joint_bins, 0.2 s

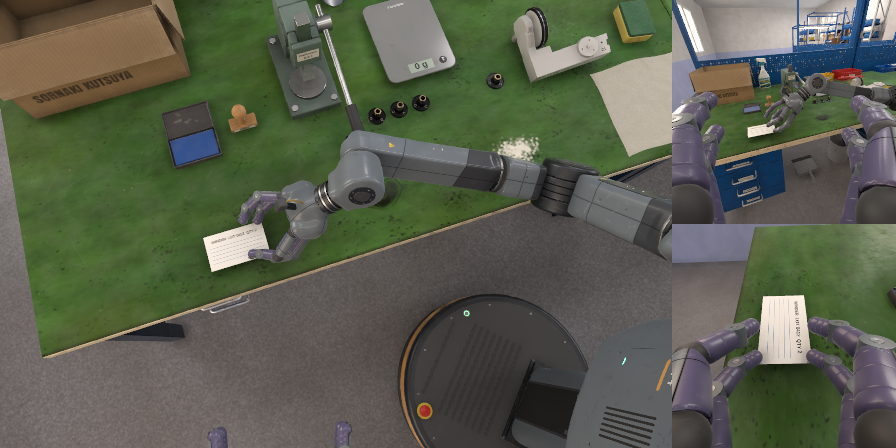R joints 29 24 -27 87 -124 53 -116, 767 -7 52, 58 58 -58, 70 -71 0, 55, tips 22 -37 176, 22 37 176, -22 38 176, -22 -38 176. L joints 3 14 33 114 -82 91 -152, 537 262 286, 48 -87 -7, -87 -48 -8, 151, tips 22 88 176, 22 -88 176, -22 -88 176, -22 88 176. Torso joints 571. Camera 531 117 998, 11 -22 -97, -89 -45 1

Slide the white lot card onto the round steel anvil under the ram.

116 137 134 146 129 130 132 94 128 128 128 128 128 128 128 128 128 128 129 127 128 128 128 128 128 128 128 255 128 128 128 128 128 128 128 128 128 128 128 128 128
